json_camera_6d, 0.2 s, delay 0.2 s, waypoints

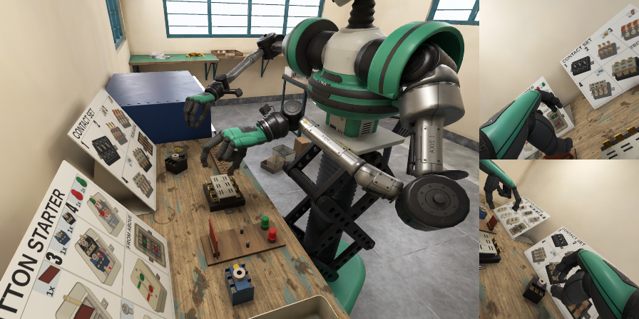R -168 -130 919, -32 95 3, -47 -13 -87, 15, tips 15 32 124, 24 62 126, 6 61 125, -10 40 66, -21 40 59. L -53 14 638, -48 82 30, 81 30 50, 61, tips 15 -9 124, 24 -84 125, 6 -85 125, -10 -40 66, -22 -39 60. Base. Camera 504, 2 -86 -50
{"right": {"position": [-0.168, -0.130, 0.919], "rotation": [0.821, 0.298, -0.487, -0.470, -0.132, -0.873], "gripper": 0.015, "thumb": [0.015, 0.032, 0.124], "index": [0.024, 0.062, 0.126], "middle": [0.006, 0.061, 0.125], "ring": [-0.010, 0.040, 0.066], "little": [-0.021, 0.040, 0.059]}, "left": {"position": [-0.053, 0.014, 0.638], "rotation": [-0.319, -0.482, 0.816, 0.815, 0.301, 0.496], "gripper": 0.061, "thumb": [0.015, -0.009, 0.124], "index": [0.024, -0.084, 0.125], "middle": [0.006, -0.085, 0.125], "ring": [-0.010, -0.040, 0.066], "little": [-0.022, -0.039, 0.060]}, "base": [0.000, 0.000, 0.000]}

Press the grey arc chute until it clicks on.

{"right": {"position": [-0.169, -0.130, 0.919], "rotation": [0.826, 0.296, -0.480, -0.463, -0.130, -0.877], "gripper": 0.015, "thumb": [0.015, 0.032, 0.124], "index": [0.023, 0.062, 0.126], "middle": [0.006, 0.061, 0.125], "ring": [-0.010, 0.040, 0.066], "little": [-0.022, 0.040, 0.059]}, "left": {"position": [-0.053, 0.014, 0.637], "rotation": [-0.320, -0.476, 0.820, 0.812, 0.309, 0.496], "gripper": 0.061, "thumb": [0.015, -0.009, 0.124], "index": [0.024, -0.084, 0.125], "middle": [0.006, -0.085, 0.125], "ring": [-0.010, -0.040, 0.066], "little": [-0.021, -0.039, 0.060]}, "base": [0.000, 0.000, 0.000]}
